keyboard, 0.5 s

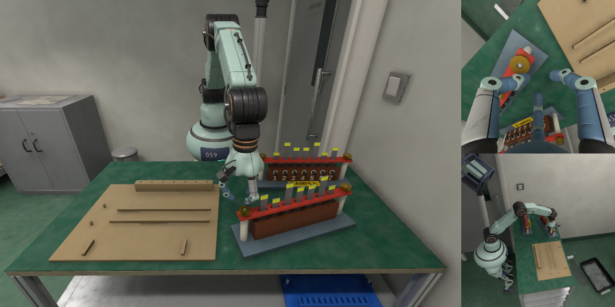R 35 371 449, 0 100 0, -41 0 91, 40, tips 0 -23 144, 26 15 147, -27 16 146. Base. Camera 493, 0 47 88, 100 0 0

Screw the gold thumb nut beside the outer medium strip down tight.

> a2 s37 z6 thumb 0 -3 0
